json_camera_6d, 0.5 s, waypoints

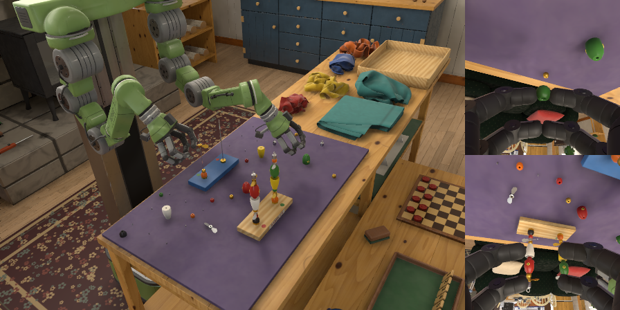R -130 2 1175, 65 71 27, 30 -56 77, 30, tips 19 -23 131, 18 23 131, -18 23 131, -18 -23 131. L 227 -26 1317, 68 66 32, 18 -57 80, 10, tips 18 13 131, 18 -13 131, -18 -7 130, -18 7 130. Base. Camera 1679, -7 -82 -57
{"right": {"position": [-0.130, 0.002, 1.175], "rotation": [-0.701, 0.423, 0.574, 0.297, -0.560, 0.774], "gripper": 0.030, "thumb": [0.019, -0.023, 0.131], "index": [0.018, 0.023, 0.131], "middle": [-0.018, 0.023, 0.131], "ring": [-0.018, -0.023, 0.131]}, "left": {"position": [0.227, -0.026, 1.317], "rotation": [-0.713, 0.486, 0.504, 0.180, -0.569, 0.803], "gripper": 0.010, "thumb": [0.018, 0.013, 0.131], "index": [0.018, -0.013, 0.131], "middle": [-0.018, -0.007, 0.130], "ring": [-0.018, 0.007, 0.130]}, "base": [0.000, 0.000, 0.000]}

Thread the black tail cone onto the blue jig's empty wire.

{"right": {"position": [-0.186, 0.125, 1.153], "rotation": [-0.722, 0.475, 0.503, 0.189, -0.565, 0.803], "gripper": 0.030, "thumb": [0.019, -0.023, 0.131], "index": [0.018, 0.023, 0.131], "middle": [-0.018, 0.023, 0.131], "ring": [-0.018, -0.023, 0.131]}, "left": {"position": [0.086, -0.054, 1.289], "rotation": [-0.682, 0.402, 0.610, 0.352, -0.551, 0.757], "gripper": 0.000, "thumb": [0.018, 0.012, 0.130], "index": [0.018, -0.010, 0.129], "middle": [-0.018, -0.006, 0.129], "ring": [-0.018, 0.006, 0.129]}, "base": [0.000, 0.000, 0.000]}
